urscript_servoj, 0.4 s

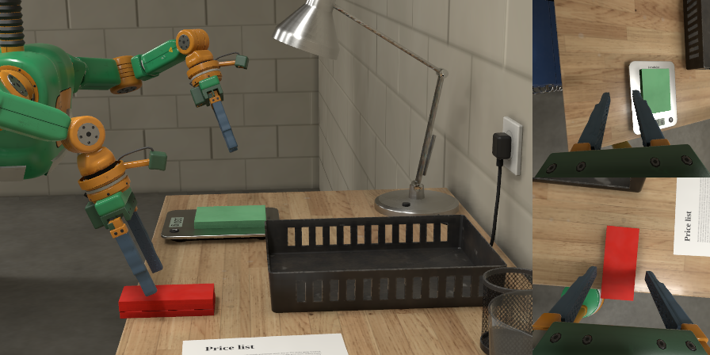R joints 37 109 -56 130 -100 47 32, 312 -335 55, 37 1 -93, 0 -100 -1, 80. L joints 66 60 -47 104 -94 86 43, 426 192 133, 33 -33 -89, 2 -94 35, 36. Torso joints 846. Camera 457 -1525 504, 2 97 -25, 100 -3 -2
servoj([0.6451, 1.9110, -0.9751, 2.2613, -1.7510, 0.8273, 0.5514]) # right
rq_move(0) # right
servoj([1.1485, 1.0523, -0.8214, 1.8150, -1.6345, 1.5007, 0.7469]) # left
rq_move(139) # left
set_torso([0.846])

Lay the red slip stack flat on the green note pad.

servoj([0.6123, 1.8204, -0.9868, 2.2129, -1.8411, 0.8270, 0.5965]) # right
servoj([1.1488, 1.0513, -0.8218, 1.8138, -1.6350, 1.5010, 0.7468]) # left
rq_move(140) # left
